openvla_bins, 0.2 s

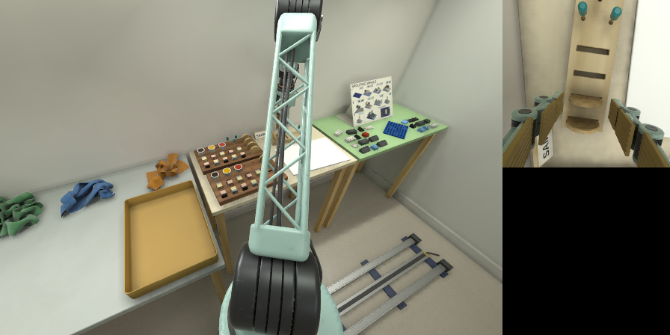R 182 -239 1232, 0 74 67, 28 64 -71, 73. Base. Camera 738, 0 -74 -67

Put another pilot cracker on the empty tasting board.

128 138 137 128 128 128 106 128 128 128
